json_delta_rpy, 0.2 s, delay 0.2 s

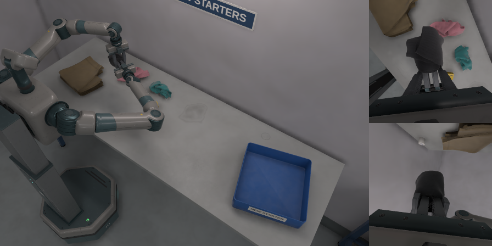R 663 49 320, 38 92 0, -92 38 -1, 10. L 639 -12 310, -1 0 -100, 92 -39 -1, 47. Base. Camera -326 -1199 1565, 51 36 -78, 59 -81 2

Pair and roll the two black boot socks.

{"right": {"position": {"x": -2.0, "y": -5.2, "z": 0.3}}}
